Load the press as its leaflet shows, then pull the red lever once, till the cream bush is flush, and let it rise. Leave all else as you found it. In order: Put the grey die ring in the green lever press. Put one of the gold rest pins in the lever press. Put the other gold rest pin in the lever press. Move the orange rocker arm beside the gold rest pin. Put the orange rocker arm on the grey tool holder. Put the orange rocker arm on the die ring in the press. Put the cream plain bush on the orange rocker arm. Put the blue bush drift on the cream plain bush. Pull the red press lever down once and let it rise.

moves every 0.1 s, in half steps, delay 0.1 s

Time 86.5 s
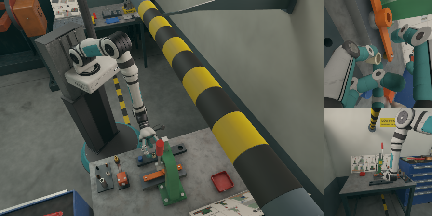C547 R484739393532547418417472452045t500485646i542486647m535548647r490514648l520507593e447610457

R547484440501490498500
R536488441500492500500
R523492444
R513496456
R506498471
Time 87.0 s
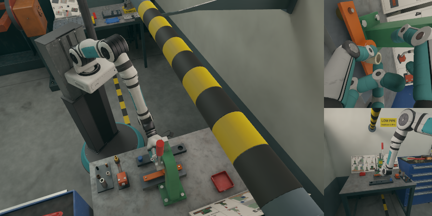C547 R497736377538547420421472446045t500485646i542486647m535548647r490514648l520507593e444612452

R503498487
hold
hold
R499500502497500500500
R500502503495500503500
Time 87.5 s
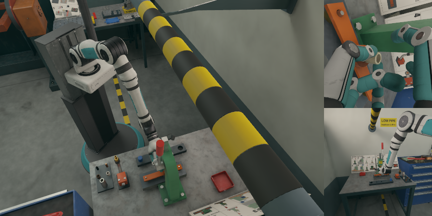C547 R498736373538547420421472445045t500485646i542486647m535548647r490514648l520507593e444613450

R500504503493500505500
R502504501495500503500
R499504502
R499502502
R499502502500506500500
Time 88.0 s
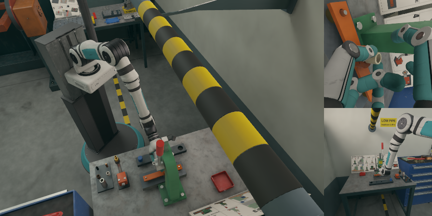C547 R499737373537545419422468447045t500485646i542486647m535548647r490514648l520507593e445616451

R500502500500512500500
R502502501500518500500
R502500501500524500500
R502500501500526500500
R502500501500526500500
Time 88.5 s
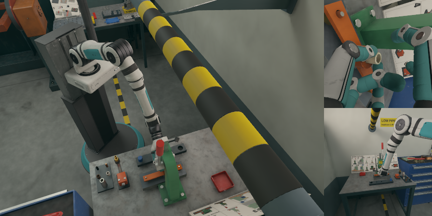C547 R499738373524545414414468459045t500485646i542486647m535548647r490514648l520507593e449618453

R502500501500522500500
R500500500500518500500
hold
R497496500500504500500
hold
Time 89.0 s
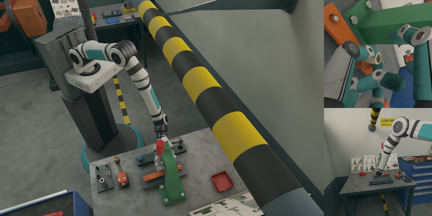C547 R499739373511545411409468473045t500485646i542486647m535548647r490514648l520507593e453621457

hold
R500502500498508499500
R501504498500514500500
R500504500500510500500
hold
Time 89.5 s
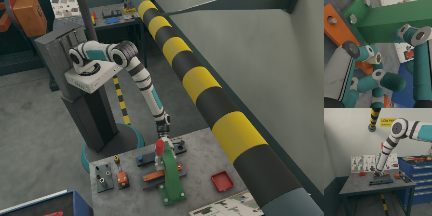C547 R499739373505545411408468479045t500485646i542486647m535548647r489514648l520507593e454623457

hold
hold
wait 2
Rt500492498i513496501m507510499r497505500
Rm505506500
Rt500492499i513496501m504505501r497505500
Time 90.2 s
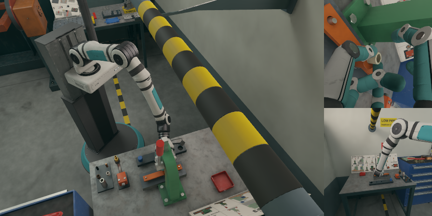C547 R499740373504544410407468480048t500484646i544486648m536549647r489514647l520507593e454623458

Rt500488501i513496500m502503501r496505500
Rt500491502i513496499m502503501r496505499
Rt500495502i511496500m502503501r496505500
Ri508497500m502503501r497504500
Ri505498500m502504500
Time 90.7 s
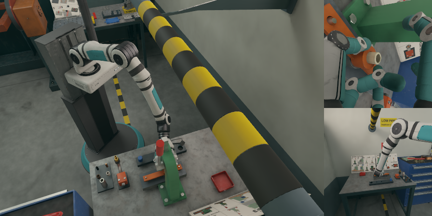C547 R499740373504544410407468480070t500469646i565479648m542557648r484522647l520507593e454623458

Ri505498500m503504500
Ri505498500m503504500
Ri505499500m503503500
Ri505499500m503504500
R497498503i505499500m503504500
R495496522i505498499
R488494542i505498499m503504499
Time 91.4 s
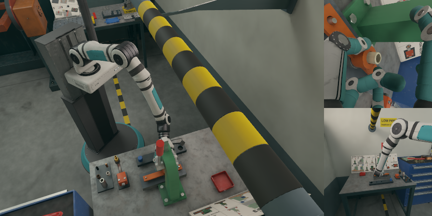C547 R499740373504544410407468480078t500469647i576476648m548566648r482524647l520507593e454623458

R473492564500498500500i505498499m503504499
R454494577498496499500m503504499
R428492570497490497500i504499499m502504499
R410494558495484496500i503499499m502503499
R401502547495482496500
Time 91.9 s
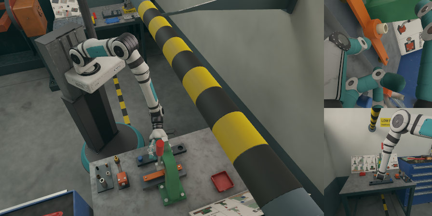C547 R489738390509543410408469476083t500469647i583473647m552571647r482524647l520507593e454615463

R400514545495482496500
R407522543494484495500
R418524539494484495500
R439520527497488497500
R458514517498492499500
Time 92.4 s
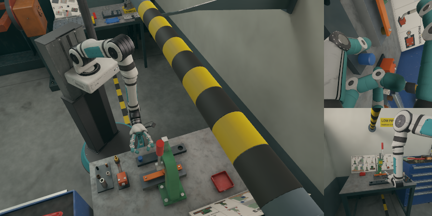C547 R465741402525538411412471462084t500469647i585472646m553573646r482524647l520507593e450616456

R478508508
R492502504
hold
hold
R503506487
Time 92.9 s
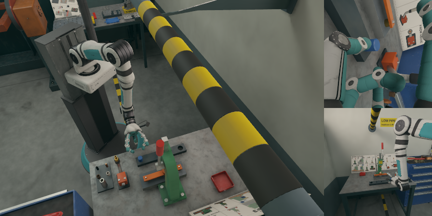C547 R459744404529538412413471460084t500469647i585472646m553573646r482524647l520507593e449619453

R507514472
R507520464
R507522464
R507518470
R505514475498500499500
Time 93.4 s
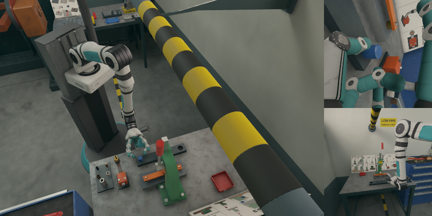C547 R462748397528538412413471460084t500469647i585472646m553573646r482524647l520507593e447623449

R503506487
hold
hold
hold
Rt500509500r504495500
Rt500510501r504495501
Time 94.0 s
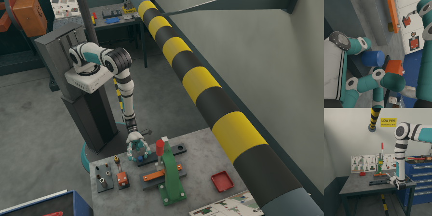C547 R463750394529537412413471460084t500470647i585472646m553573646r482524647l520507593e447625447

Rt500510500
Rr504494499
Rt500503499r504494498
Rt500504499
Rt500505498r504494498
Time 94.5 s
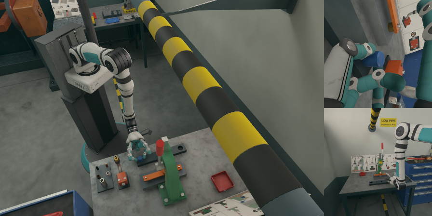C547 R463750394529537412413471460072t500480647i585472646m553573646r487518647l520507593e447625447

Rt500506498r505493498
hold
Rt500506497r505492497
Rr506490495
Rr506489494
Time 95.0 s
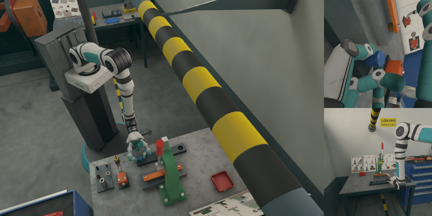C547 R463750394529537412413471460070t500482647i585472646m553573646r488518649l520507593e447625447

R497494500
R497480500
R500464500
R510446501
R524438499
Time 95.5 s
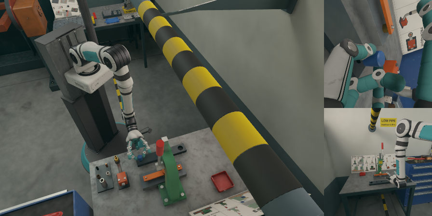C547 R463745394529537412413471460070t500482647i585472646m553573646r488517648l520507593e446621448

R551446498500504500500
R578460497
R592468496500504500500
R590470492500506500500
R579474480
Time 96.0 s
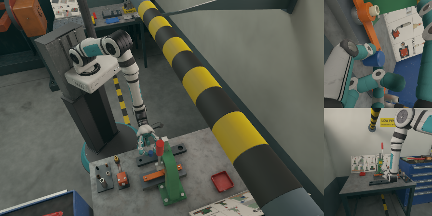C547 R481733393526537411412471463070t500482647i585472646m553573646r489517648l520507593e449610459

R565480466500502500500
R545488452
R530492445
R519494443501500498500
R515496445
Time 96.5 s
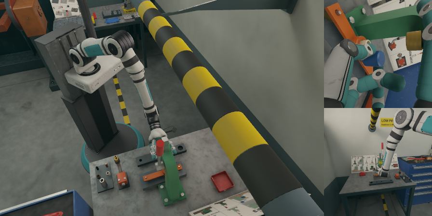C547 R496730383524537410411471464070t500482647i585472646m553573646r489517648l520507593e450611460

R511498455
R507498470
R504498485
hold
hold
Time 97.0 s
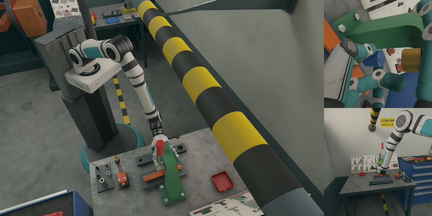C547 R499730373524537410411471464070t500482647i585472646m553573646r489517648l520507593e449614456

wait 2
R494498501
hold
R496502499
R497506500
R497510500
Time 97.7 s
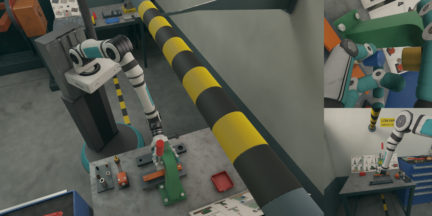C547 R499730373524537410411472464070t500482647i585472646m553573646r489517648l520507593e449614455

R499510502
R497510500
R497510500
hold
hold
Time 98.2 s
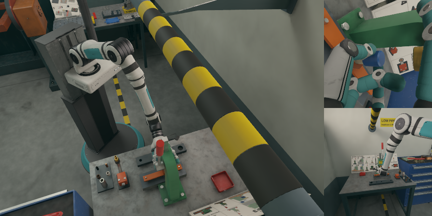C547 R499734373524537410411472464070t500482647i585472646m553573646r488517648l520507593e450617455

hold
Rt500492498r497505499
hold
Rt500492498
Rt500490500r495506500
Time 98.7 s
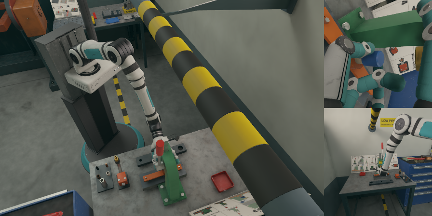C547 R499734373524537410411472464075t500476645i585472646m553573646r487519647l520507593e450617455

Rt500494501
Rt500497502
hold
Rt500501501
hold
Rt500501500
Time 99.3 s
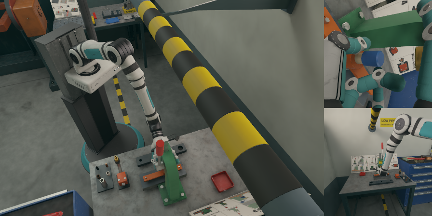C547 R499734373524537410411472464085t500469647i585472646m553573646r482525647l520507593e450617455

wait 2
R494496516
R488496537
R480496561
R474492575498500499500
R466476576498496496500
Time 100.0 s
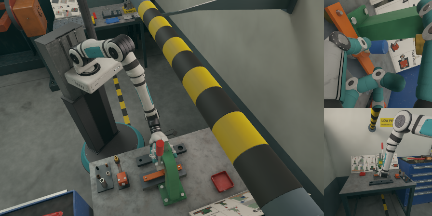C547 R496733383524537410411472464085t500469647i585472646m553573646r482525647l520507593e451615458

R457460568499490494500
R451438543501482490500
R451424519502478486500
R454422506502478486500
R459428502502480488500
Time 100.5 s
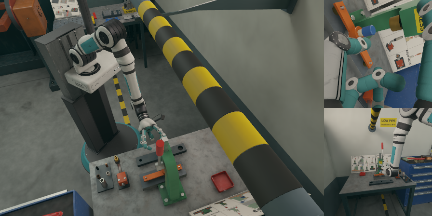C547 R484718395540535415415480452085t500469647i585472646m553573646r482525647l520507593e443599462

R470446501502486491500
R480466502501490493500
R492484501
R496494499
hold
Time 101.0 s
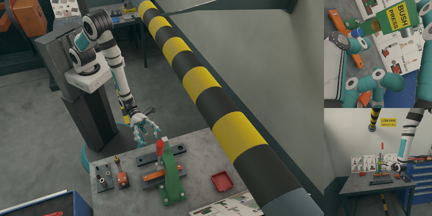C547 R479708396550533420419485443085t500469647i585472646m553573646r482525647l520507593e431588461

R497498500
Rt500487500i507498497m500499499r503495500l499500507
Rt500481503m492489504l496499511
Rt500479503m492489505l496499511
Rt500479501m491489504l495498511
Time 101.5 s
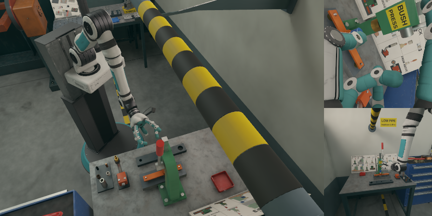C547 R479708396550533420419485443087t500455648i590471644m549568648r484521647l518506600e431588461

Rt500480500m491488503l495498511
Rt500484500m491488503l494498511
Rt500490500m492488502l494498510
Rt500492500m492488501l493498510
Rt500493500m492488500l493498510
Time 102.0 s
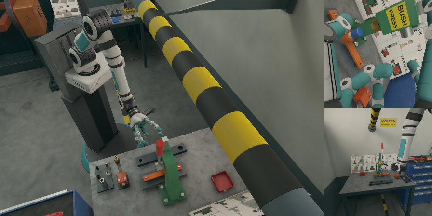C547 R479708396550533420419485443088t500430649i591470644m537550653r485520647l511503616e431588461

Rt500493500m491488500l492497510
Rt500493500m491488499l492497509
Rt500493499m491489498l491497509
Rt500493499m492489498l491497508
R496496499t500493499m492489497l490497508
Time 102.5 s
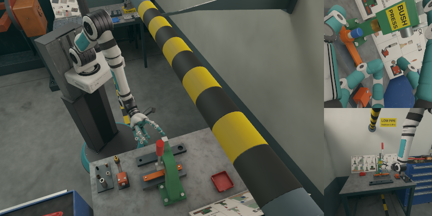C547 R479708396550533420419485443081t500419649i592470644m524533652r485520647l499500630e431588461

R488482495500496497500t500494499m493490497l490497508
R478466489501490493500t500493498m495493497l489497507
R464446481502482488500t500493498m496495497l489496507
R454430474502478486500t500494498l489496506
R448420472503474484500l488496506
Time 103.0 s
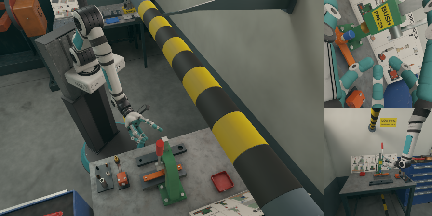C547 R474699393559530425424490436079t500407646i592471644m515521647r485520647l484495641e422583460

R449416471503472484500l488496505
R452414468501472483500l487496504
R457414461501472483500l487496504
R469416453501472483500l487496503
R481418448503472481500l487496503
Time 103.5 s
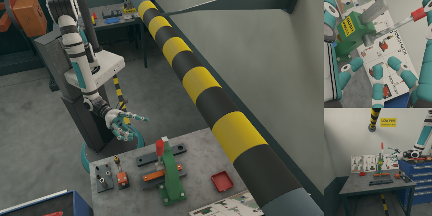C547 R462676384580521444442503418080t500406646i592471644m514520647r485520647l465489649e399573463

R497424441501472483500l487496502
R514430433500474484500l487496501
R533442429502476486500l486496501
R549454429502480486500l486495500
R557460428500482487500l486495499
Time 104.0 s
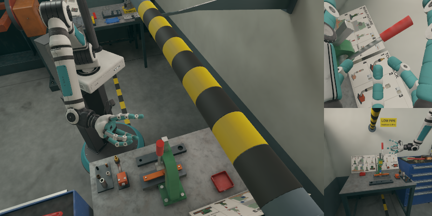C547 R465659368593510464463511408080t500406646i592471644m514520647r485520647l448483651e394576457

R560464431501484490500l486495498
R562468437501488490500l486496498
R562472447499490492500l486496497
R560482462499494494500l486496496
R558490478500498497500l487495496
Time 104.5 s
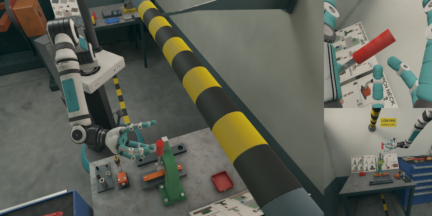C547 R484649349598501479479515403080t500406646i592471644m514520647r485520647l425476649e400588443

R557494488l490496497
R552496491l492497497
R542498493l493498498
R531498494l495498498
R517496498l497499499
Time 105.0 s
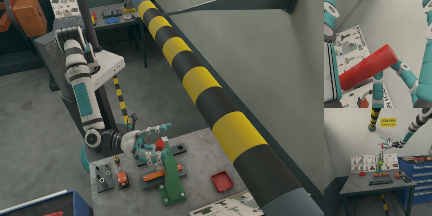C547 R498649345598500479479515403080t500406646i592471644m514520647r485520647l410471644e407594440

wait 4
R497498503
hold
hold
hold
R502494523
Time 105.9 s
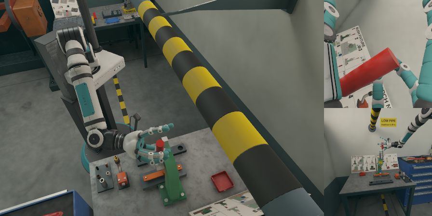C547 R499649345598500479479515403080t500406645i592471644m514520647r485520647l409470644e408594440

R503492544496498502500
R494492563484498507500
R485496571473500511500
R481500576469500513500m500496499
R479506576470498514500m500495498r501498499
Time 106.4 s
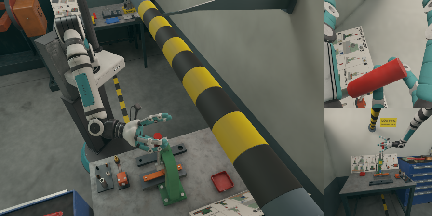C547 R498648358598502479479500402081t500406645i592471644m514522647r485521647l409470644e407586447

R478512573469496516500m500493498r501497499
R480516571467496514500r501496498
R481520567469496516500m499496499r500495498
R482524563470496517500m499500500
R481528557470496517500m499503501r499496499
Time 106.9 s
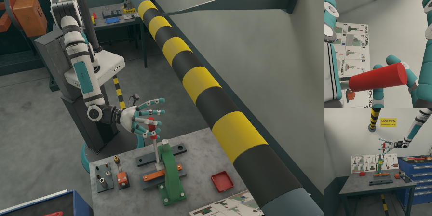C547 R492653377597510479483468407077t500406645i592471644m514515645r486519646l409470644e403577458

R481532554472496518500m500504502r498496500
R482534550472496518500m501503501r498497500
R483534546472494518500r497498501
R484536541472492518500r498500501
R486538538472492518500m500501500r498500501
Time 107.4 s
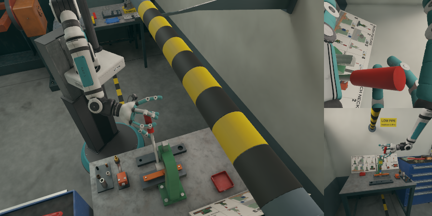C547 R488661390596519479493443418078t500406645i592471644m514519647r485519647l409470644e401573464

R486538535472492515500r499500500
R486536533472492515500r500499499
R486538530472492515500r500499498
R487540528470492514500r500498498
R488542527470490514500r501495497
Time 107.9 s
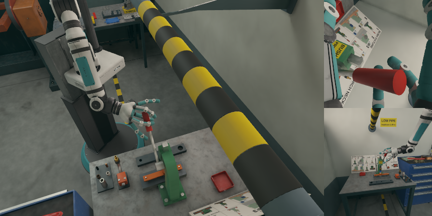C547 R484673399594528480511421440081t500406645i592471644m514520647r485522647l409470644e401572465

R489540522470490514500r501493497
R489538519474490512500r501491497
R490538518475492511500r501491498
R493534515478492511500r501492500
R493530512480492509500r501495501
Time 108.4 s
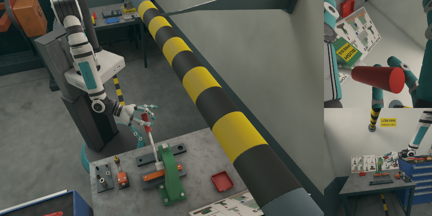C547 R482685405592533480525410464078t500406645i592471644m514520647r486517645l409470644e403574462

R492530509480492509500r500497501
R492530509482492509500r500498500
R494532511482492509500r499498498
R492532509482494509500r496500499
R494532508482494509500r495500499
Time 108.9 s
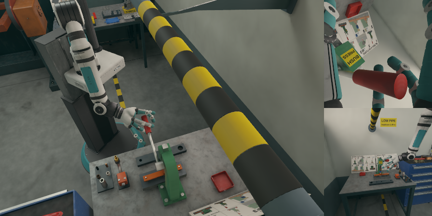C547 R481693407591537481535408484081t500406645i592471644m514520647r485522648l409470644e405577458

R495530506484492507500r496497498
R496524505488494505500r498492497
R496520502492496504500r502487496
R496516502493498505500
R496514502495498503500
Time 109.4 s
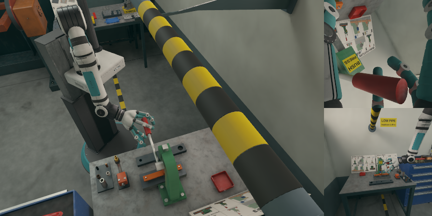C547 R480700408590540481540408498084t500406645i592471644m514520647r482525647l409470644e408580455

R496516502495496503500
R494516501495496503500
R494516501495498503500
R494518501495498503500
R494518501495498503500
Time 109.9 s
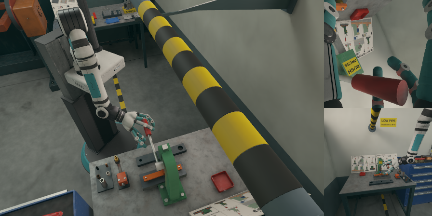C547 R480704408589542481544410508083t500406645i592471644m514520647r482524647l409470644e409582453

R494520501496498502500
R494520501496498502500
R496520499495498503500m500499500
R496518499495498503500
R496520499496498502500
